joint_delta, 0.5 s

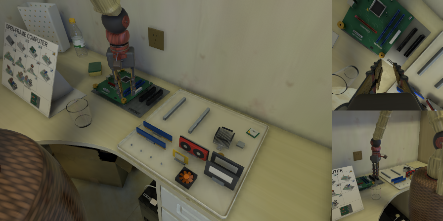R joints 8 25 39 87 2 28 -29, 576 -67 882, 0 1 -100, 35 -94 -1, 35. Torso joints 313. Base. Camera -2 -407 1379, 70 21 -68, 29 -96 0

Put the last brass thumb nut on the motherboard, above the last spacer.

R656481504520491499475500 B500500500
